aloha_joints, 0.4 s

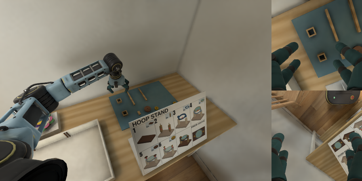R joints -31 83 61 131 -74 115 129, 307 -360 371, 0 0 -100, 0 100 0, 112, tips 19 -66 131, 19 66 131, -19 66 131, -19 -66 131. L joints 56 49 -55 93 -123 90 -33, 555 291 190, 23 8 -97, 37 -93 1, 65, tips 19 41 131, 19 -40 131, -19 -40 131, -19 40 131. Torso joints 779. Base. Head 20 46. Camera 128 28 681, 65 24 -72, 34 -94 0
[0.979, 0.858, -0.967, 1.628, -2.143, 1.576, -0.581, 0.58, 0.019, 0.041, 0.131, 0.019, -0.040, 0.131, -0.019, -0.040, 0.131, -0.019, 0.040, 0.131, -0.549, 1.455, 1.058, 2.283, -1.300, 2.014, 2.257, 1.00, 0.019, -0.066, 0.131, 0.019, 0.066, 0.131, -0.019, 0.066, 0.131, -0.019, -0.066, 0.131, 0.779, 0.000, 0.000, 0.000, 0.350, 0.798]

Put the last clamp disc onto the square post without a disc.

[0.917, 0.777, -1.070, 1.659, -2.238, 1.323, -0.870, 0.58, 0.019, 0.041, 0.131, 0.019, -0.041, 0.131, -0.019, -0.040, 0.131, -0.019, 0.040, 0.131, -0.549, 1.456, 1.058, 2.282, -1.300, 2.014, 2.258, 1.00, 0.019, -0.066, 0.131, 0.019, 0.066, 0.131, -0.019, 0.066, 0.131, -0.019, -0.066, 0.131, 0.779, 0.000, 0.000, 0.000, 0.348, 0.799]
